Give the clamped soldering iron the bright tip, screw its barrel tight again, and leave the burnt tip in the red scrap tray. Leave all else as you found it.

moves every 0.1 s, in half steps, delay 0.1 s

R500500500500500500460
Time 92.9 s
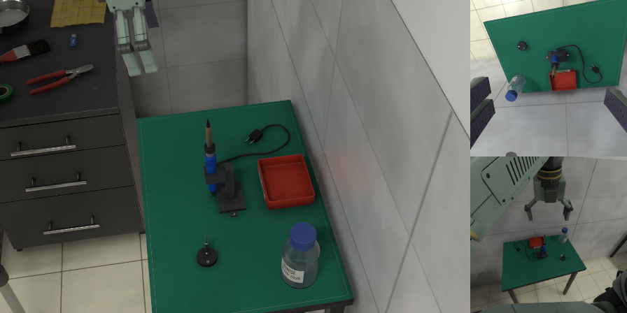C548 R465659449519598491502508600120e384639493

R504506499500502500460
R512514500502506502460
R526530500503512507460
R542548501506520511460
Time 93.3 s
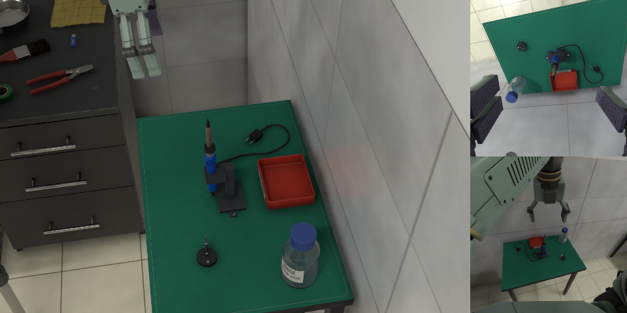C548 R467660448517598491505508600102e385639494

R555566501508526512460
R565578501510530514460
R567578501510532514460
R563572500510530512460
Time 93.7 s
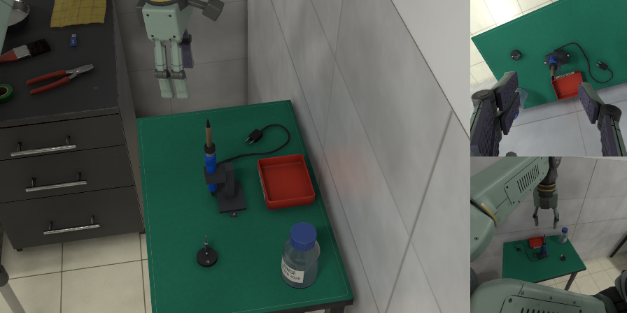C548 R479674449506600495523504597065e398642494

R546554502509522508468
R530536501508514503500
R516518501504508501500
hold
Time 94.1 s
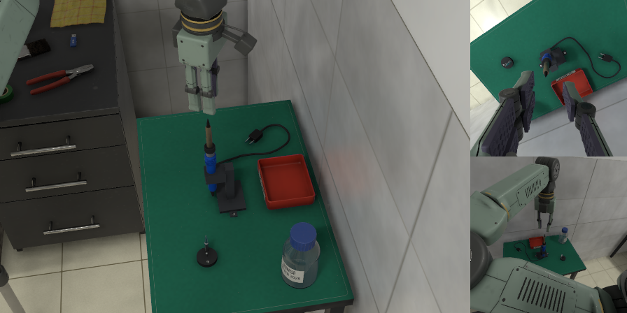C548 R487684449500600500537500593029e411645493

hold
hold
R500500500500542500500
R500500500500584500500e511524506
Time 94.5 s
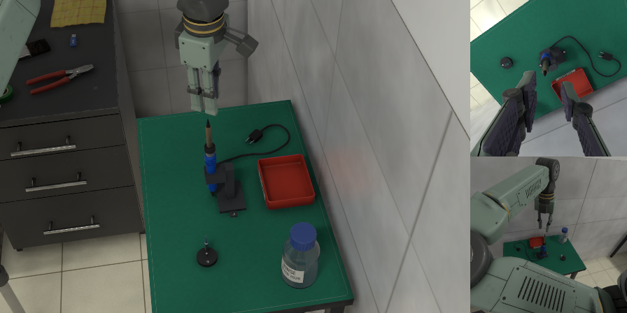C548 R488685449500600500539500592029e412645493

R498500500500606500500e506512503
R498500498500608500500e502504500
R498500498500610500500e500496498
R498500498500608500500e500500500
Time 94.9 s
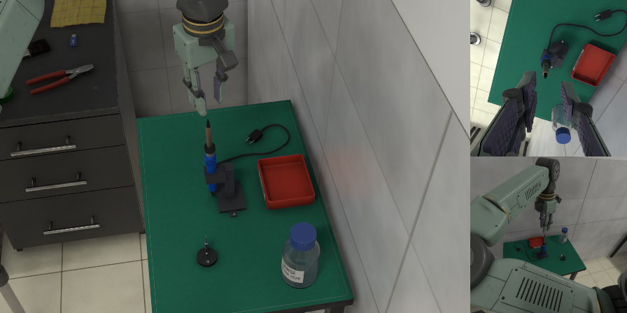C548 R487685449500600500586500550029e413648494

R498500500500610500500e496494499
R498500500500610500500e500502500
R498500500500608500500e498498500
R498500498500608500500e502502500
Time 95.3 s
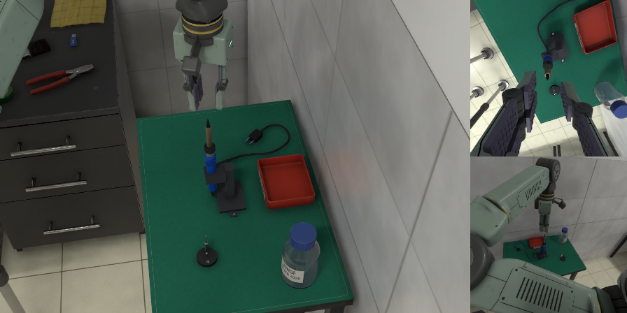C548 R487685448500600500595500467029e413648494

R498500498500610500500e498496500
R498500498500610500500e500500500
R498500498500608500500e498496500
R498500498500606500500
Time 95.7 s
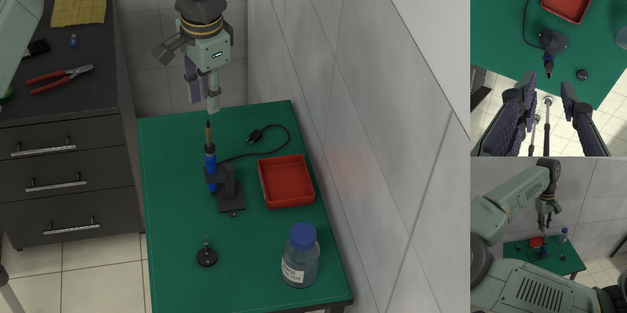C548 R487685448500600500544500410029e413648494

R498500500500606500500e504508501
R500500500500602500500e500502500
R500500500502566500500
R500500500500528500500
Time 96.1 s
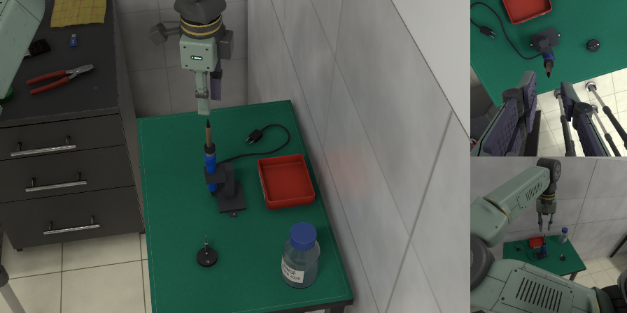C548 R486685448500600500475500403029e413649494

hold
R500500500
R500502500500498500497
R500512500
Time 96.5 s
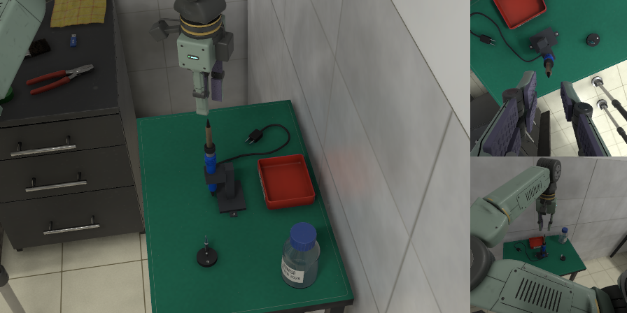C548 R486685448500600500470500405029e413649494

R500526500
R500550500
R500570500
R500586500
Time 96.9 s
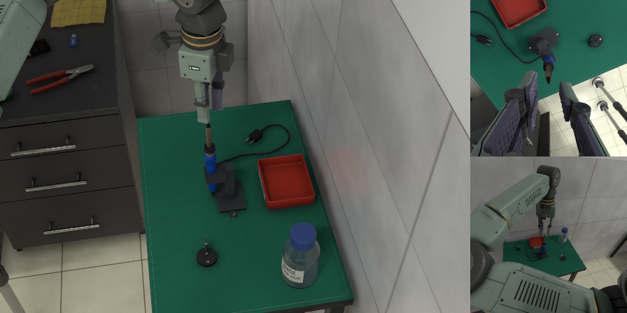C548 R486692448500600500470500405026e413652495

R500584500
R500570500
R500550500
R500534500
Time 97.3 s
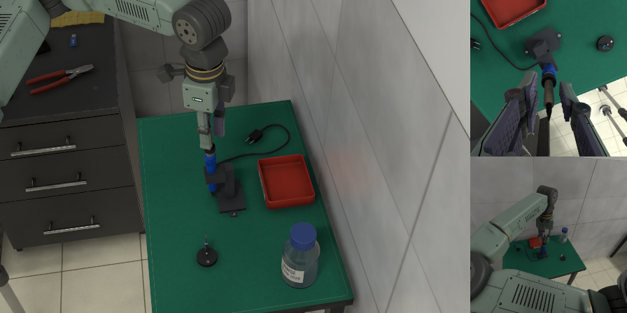C548 R487708448500600500470500405026e413661497

R500524500e498506502
R500512500e498498500
hold
hold
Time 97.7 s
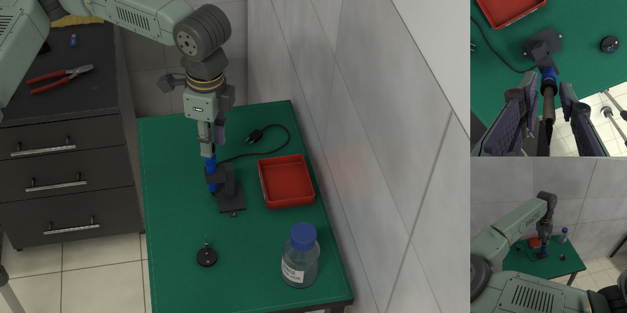C548 R486712448500600500470500405026e412662498

R500500500500500500483
hold
hold
hold
hold
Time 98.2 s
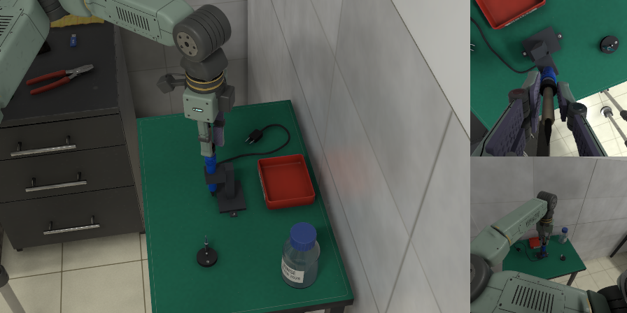C548 R486712448500600500470500405019e412662498

hold
hold
hold
R500500502500454500500
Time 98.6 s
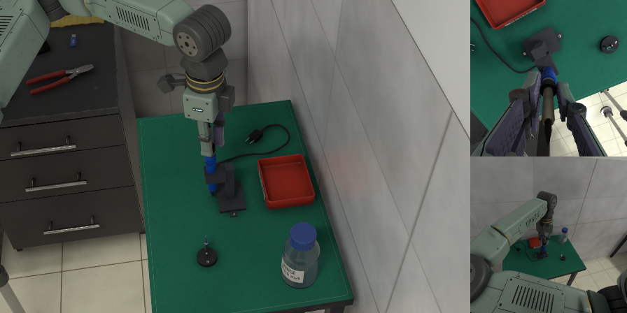C548 R486712448500600500470500405019e412662498

R500498502500408500500
R500498502500384500500
R500498502500380500500
R500498502500382500500
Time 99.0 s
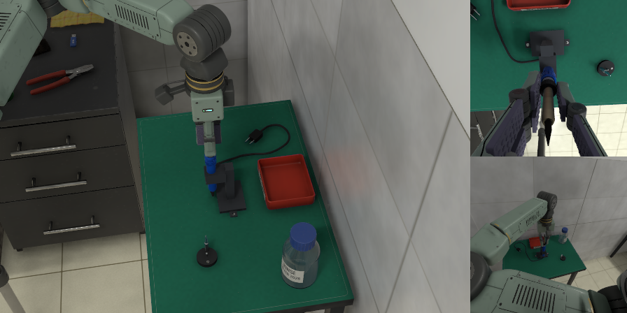C548 R486712448500600500520500402018e411659497

R500498502500380500500
R500498502500382500500
R500498502500382500500
R500498502500380500500
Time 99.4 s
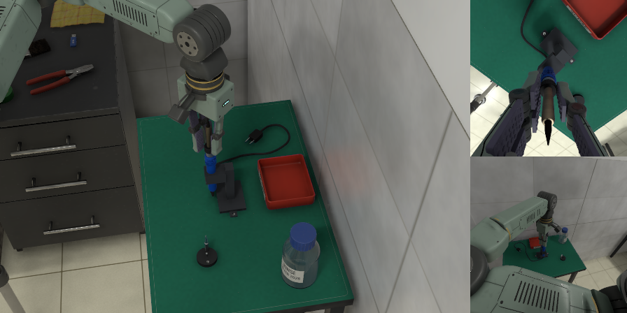C548 R487712448500600500585500447018e410653496

R500498500500382500500e499484496
R500498500500382500500e498490498
R500498500500384500500e502502500
R500498500500382500500e500502500
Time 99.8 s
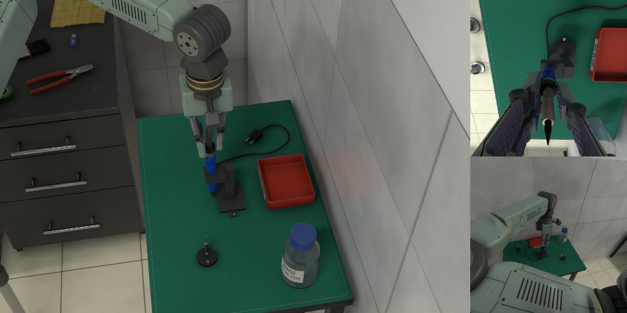C548 R487712448500600500596500526018e409648495

R500498500500382500500
R500498500500382500500e500500500
R500498500500384500500e500500500
R500498500500384500500e502508502
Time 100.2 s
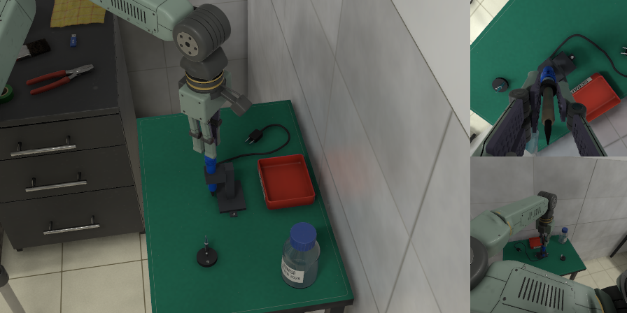C548 R487712448500600500546500589018e409647495

R500498500500382500500e502502500
R500498500500384500500e500498500
R500498500500382500500e502502500
R500498500500382500500
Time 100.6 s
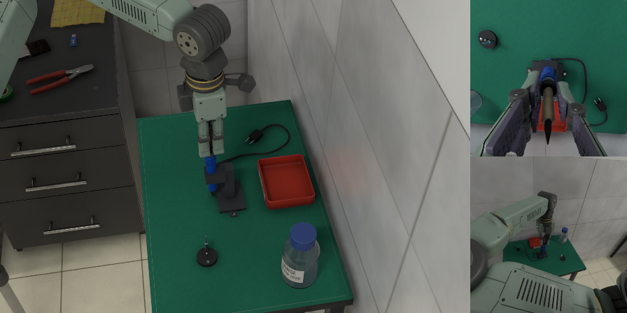C548 R486712448500600500476500597018e409648495

R500498500500384500500e500500500
R500498500500384500500e502504500
R502498500500382500500e502502500
R502498500500386500500e502502500
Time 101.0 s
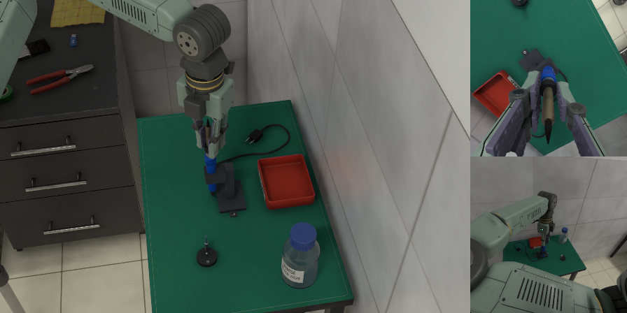C548 R486712448500600500408500538018e409648495

R502498500500384500500e500494498
R502498500500384500500
R502498500500392500510
R502500500500430500508
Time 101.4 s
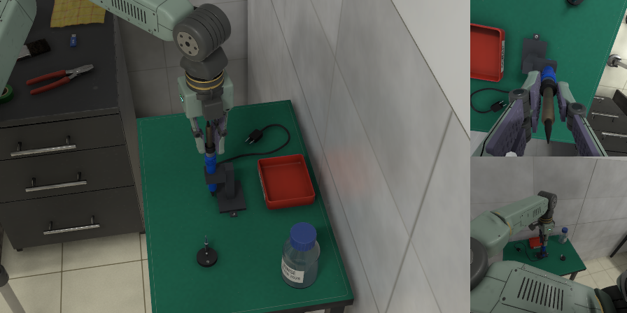C548 R486712448500600500409500459018e409646494

R500500500500470500500
hold
hold
hold
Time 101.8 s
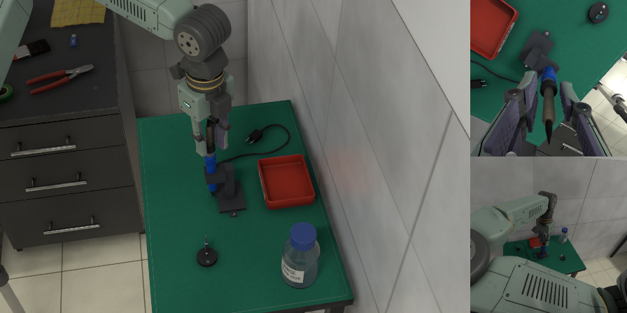C548 R487712448500600500426500432027e409643493

R500500502500548500500
R500500500500594500500e506538513
R500500500500616500500
R500500500500616500500
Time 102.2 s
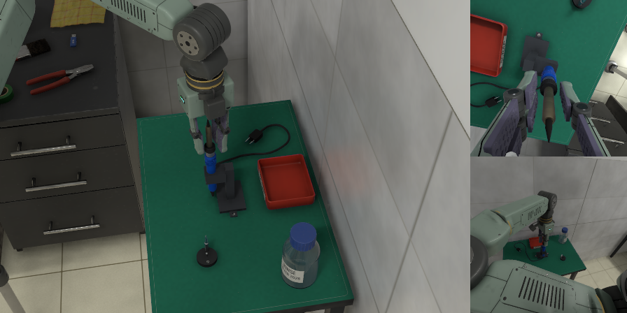C548 R486712448500600500405500468027e409646494

R500500500500620500500
R500500500500620500500
R500500500500618500500e507538509
R500500500500618500500
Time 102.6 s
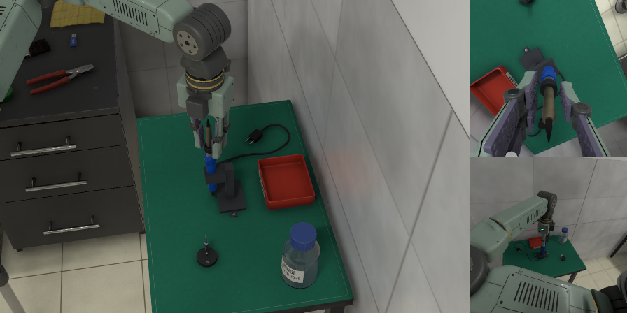C548 R486712448500600500413500549027e410654496

R500500500500616500500
R500502500500620500500
R500502500500620500500
R500500500502618500500
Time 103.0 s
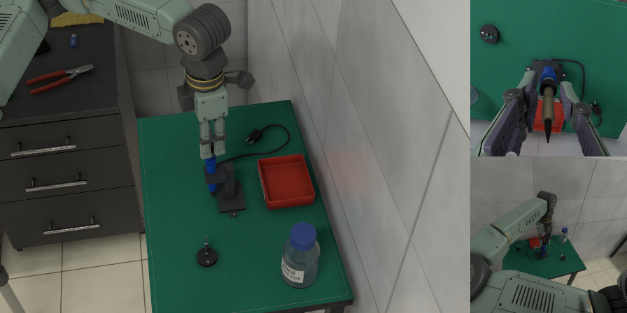C548 R486712448500600500477500597027e412661498

R500500500500620500500
R500500500500618500500e500500500
R500500500500616500500
R500498500500616500500
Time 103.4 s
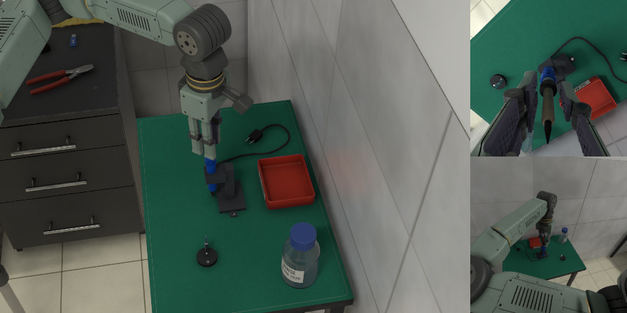C548 R486712448500600500557500582027e413664498

R500500500500618500500e500502500
R500500500500618500500e496488499
R500500500500620500500
R500500500500620500500e502506500
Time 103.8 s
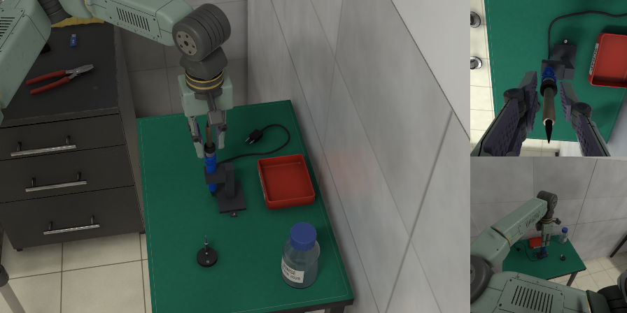C548 R486712448500600500597500524027e413664498

R502502500500618500500e496488499
R500500500500620500500
R500500500500618500500
R500500500500618500500e500500500
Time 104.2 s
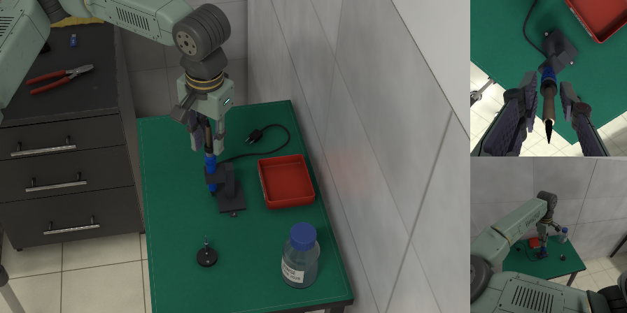C548 R486712448500600500576500435027e412664498

R500500500500618500500e498486498
R500498500500618500500
R500500500500618500500
R500500500500612500482
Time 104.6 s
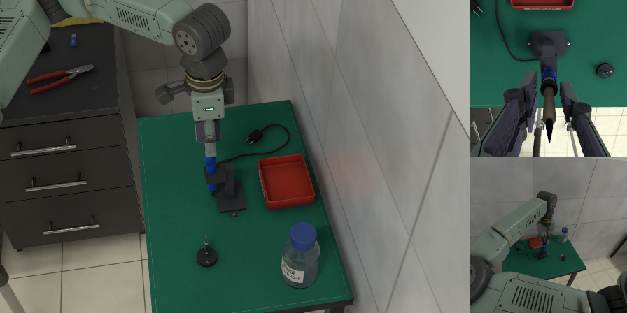C548 R486712448500600500504500400027e412664498

R500500500502574500500
R500500500500524500500
R500500500500484500500
R500500502500458500500
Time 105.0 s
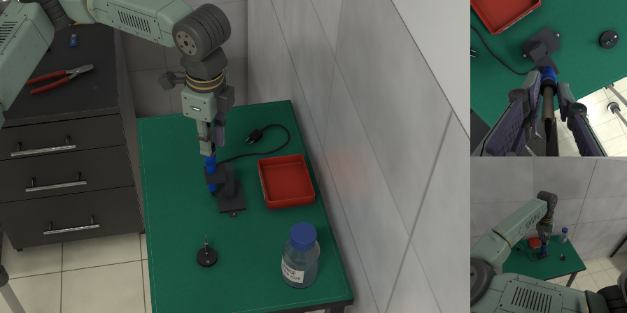C548 R486712448500600500464500407019e413668498

R500500500500426500500
R500500500500400500500
R500500502500388500500
R500500502500388500500
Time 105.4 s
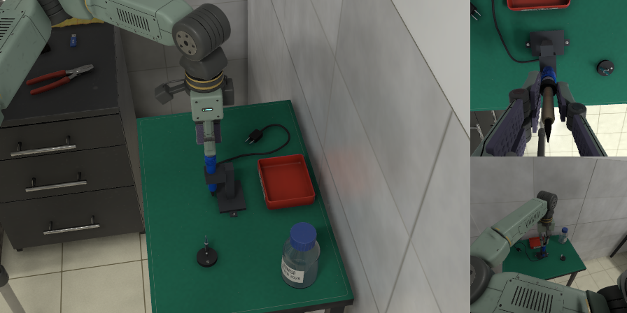C548 R486712448500600500519500402018e413665498

R500500502500386500500
R500500502500386500500
R500500502500388500500
R500500502500384500500
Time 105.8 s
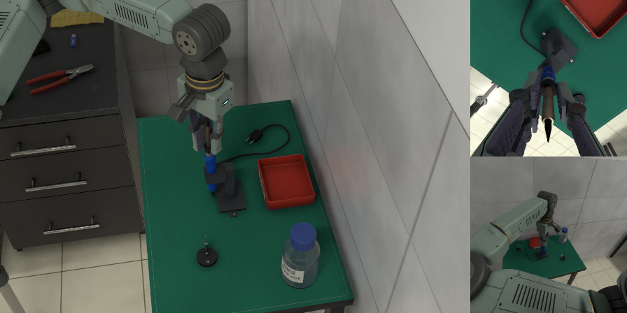C548 R487712448500600500584500445018e411659497

R500500502500384500500
R500500502500386500500
R500500502500386500500e492456488
R500500500500386500500e493464491
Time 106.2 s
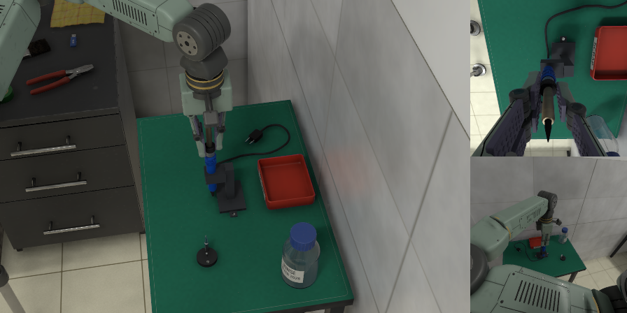C548 R487712448500600500597500523018e410652496

R500500500500384500500e498492498
R500500500500384500500
R500500500500386500500e500500500
R500500500500384500500e500502502
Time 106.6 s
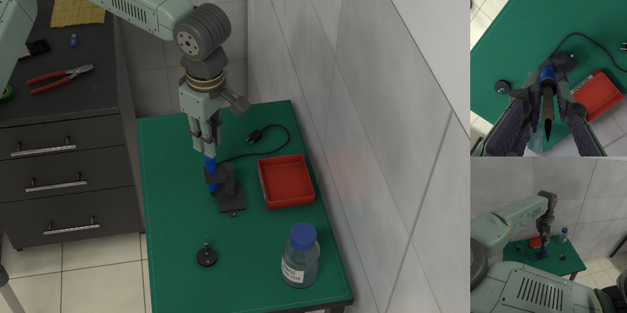C548 R487712448500600500551500586018e409648495

R500500500500386500500e500502502
R500500500500384500500e500506502
R500500500500384500500
R500500500500384500500e500500500
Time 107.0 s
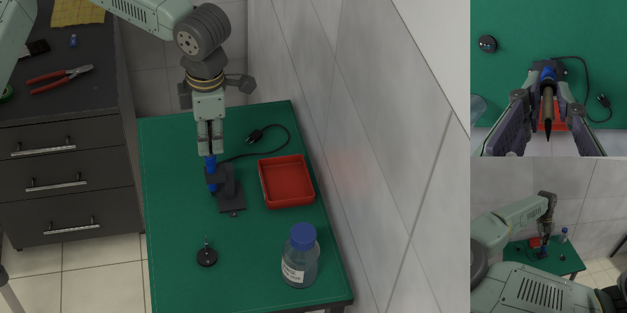C548 R486712448500600500473500596018e410648495

R500500500500384498500e498502502
R500500500500386500500
R500500500500386500500e500500500
R500500500500388500500e500500500
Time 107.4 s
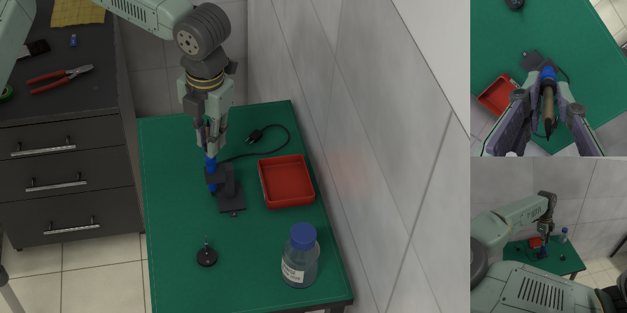C548 R486712448500600500411500546018e409647495

R502500500500388500500e504510503
R502500500500384500500e500504502
R502500500500384500500
R502500500500392500510e495472491
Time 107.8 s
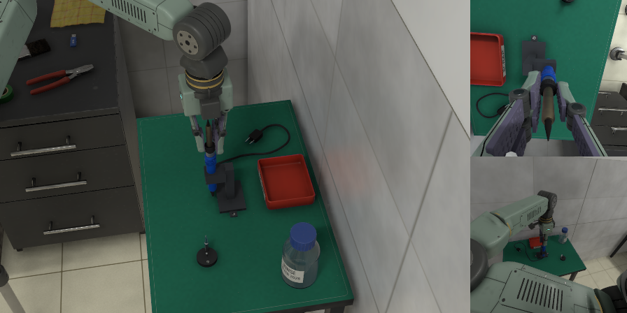C548 R486712448500600500405500468018e409648495

R502500500500430500508
R502500500500470500500
hold
hold
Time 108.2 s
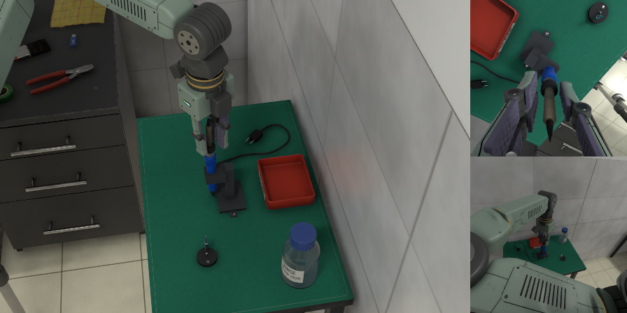C548 R487712448500600500426500432026e409644494

hold
R498500500500548500500
R498500500500594500500
R500500500500616500500
R502500500500616500500e510544512
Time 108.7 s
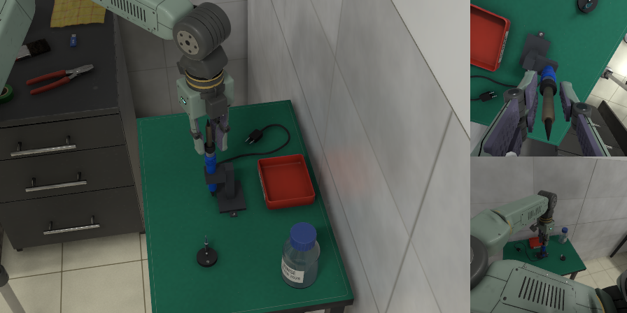C548 R486711448500600500409500459026e409647495

R500502500500618500500
R500502500500618500500
R500500500500620500500
R500498500500618500500
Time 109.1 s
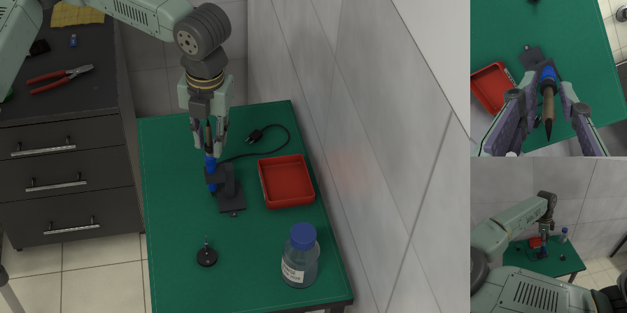C548 R486712448500600500408500539026e411655497

R500500500500620500500
R500502500500618500500
R500500500500618500500
R500500500500618500500
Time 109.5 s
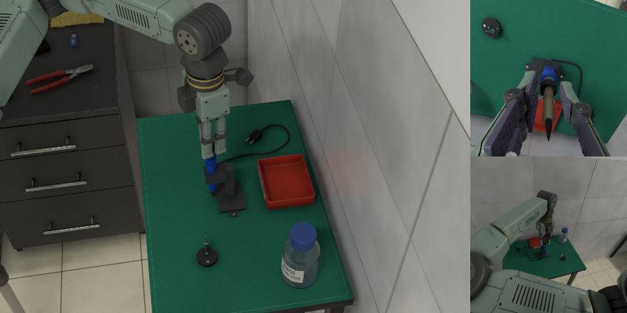C548 R486712448500600500468500595026e412661498

R500500500500620500500e502506500
R500500500500618500500e500500500
R500500500500616500500
R500500500500616500500e500500500
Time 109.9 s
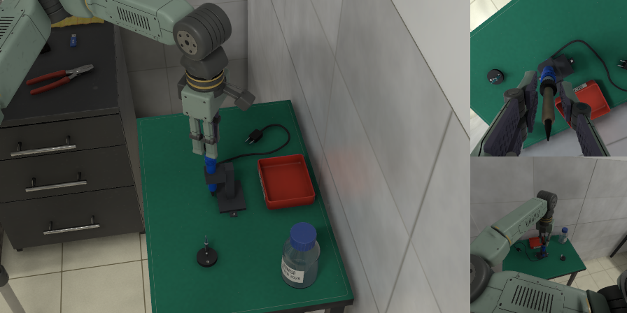C548 R486711448500600500549500587026e413664498

R500500500500620500500e496488499
R500500500500618500500
R500500500500618500500
R502500500500618500500e498494500
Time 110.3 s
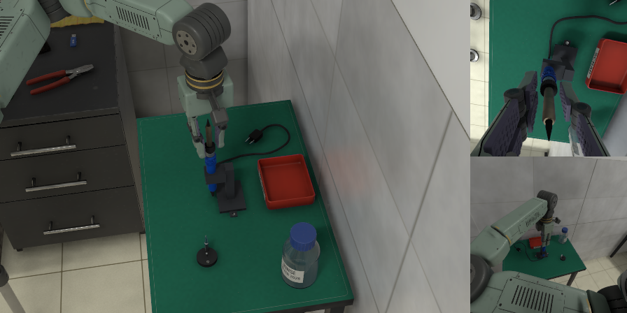C548 R486711448500600500597500523026e413664498

R500500500500620500500
R500500500500618500500e502506500
R500502500500618500500e498496500
R500500500500618500500e496488499
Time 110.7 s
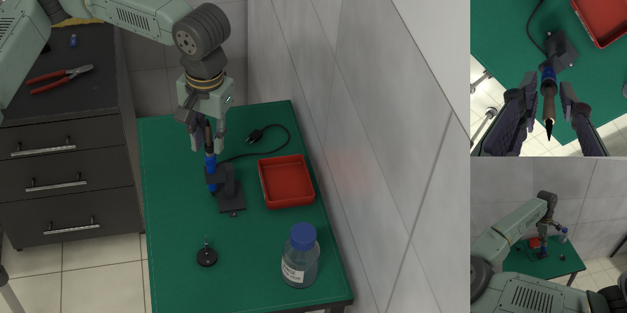C548 R486712448500600500582500443026e413665498

R498498500500620500500
R500500500500620500500
R500502500500618500500
R500500500502610500482
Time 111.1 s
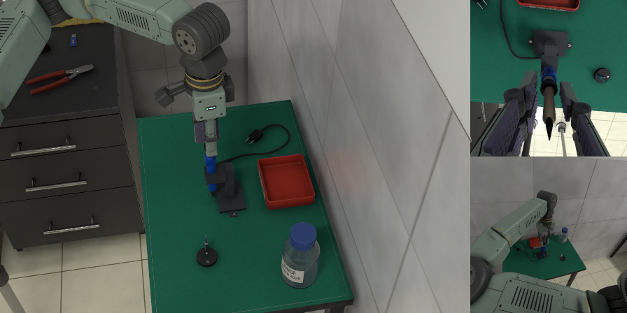C548 R486712448500600500513500401026e413666498

R500500500502570500500
R500500500500526500500
R500500500500486500500
R500500502500458500500
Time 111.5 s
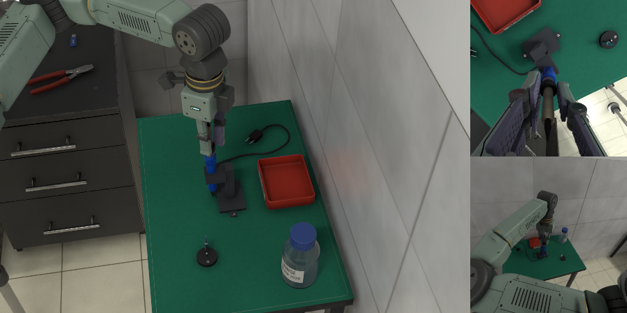C548 R486712448500600500462500407019e414669498

R500500502500426500500
R500500502500402500500
R500500502500388500500
R500500502500384500500
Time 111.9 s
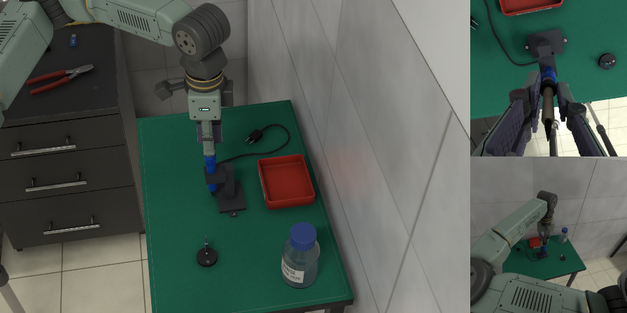C548 R486712448500600500507500400018e413666498

R500500502500386500500
R500500502500386500500
R500500502500384500500e493460493
R500500502500384500500
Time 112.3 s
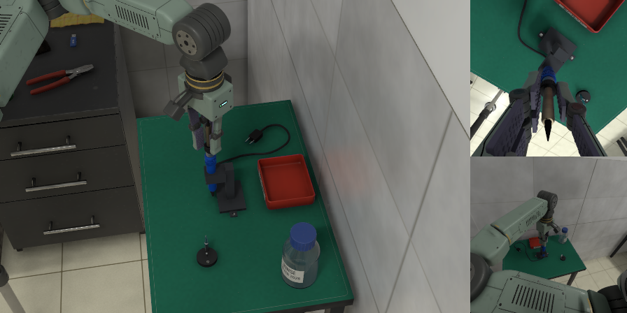C548 R487712448500600500577500436018e412661498

R500500502500386500500
R500500500500384500500
R500500500500386500500
R500500500500386500500
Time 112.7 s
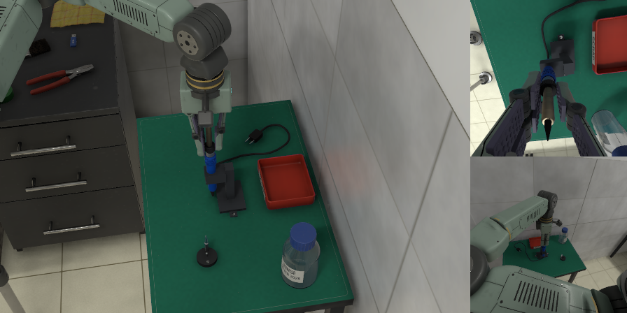C548 R487711448500600500599500511018e410653496

R500500500500388500500e493472493
R500500500500386500500e498496500
R500500500500384500500
R500500500500386500500e502508502
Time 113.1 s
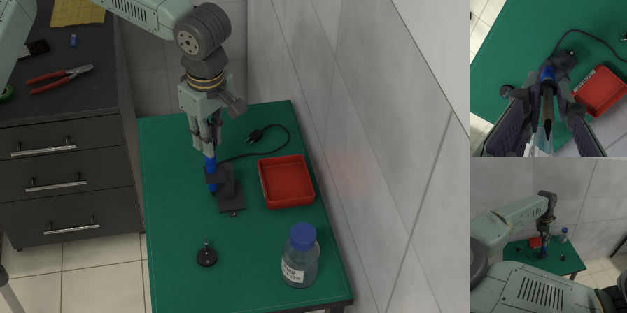C548 R487711448500600500561500579018e410648495

R500500500500386498500e498504502
R500500500500388500500e498498500
R500500500500388500500e500500500
R500500500500384500500e498494498
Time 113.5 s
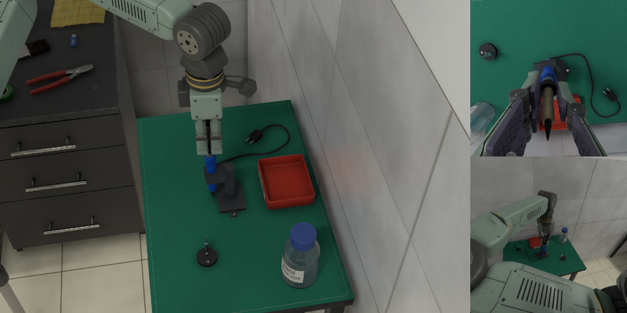C548 R486711448500600500486500599018e409648495

R500500500500384500500e500500500
R500500500500386500500e502502500
R500498500500388500500e500498500
R502496500500388500500e502504500
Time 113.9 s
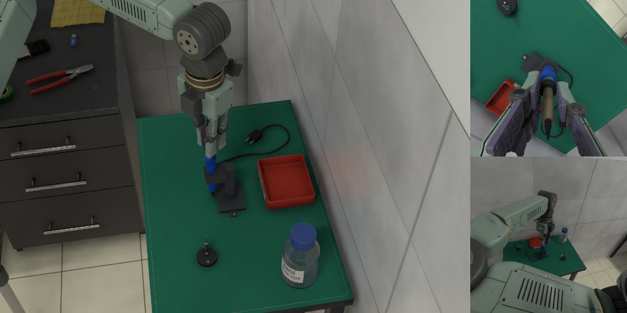C548 R486711448500600500418500558018e409648495

R502496500502384500500e500494498
R502494500500384500500
R502494500500386500500e496468489
R502492500502394500500e501490496
